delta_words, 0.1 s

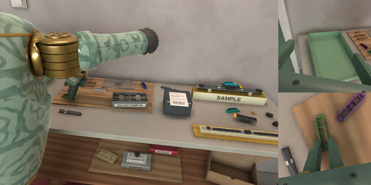R -293 483 820, -33 94 10, 29 0 96, 15. L -791 189 740, 42 41 81, 87 6 -49, 110. Base. Camera 522, 2 49 87, 100 -4 0

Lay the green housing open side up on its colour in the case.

R right 9 up 31 near 2 tipnear 2 cw 6 close 3 L right 0 B500500500
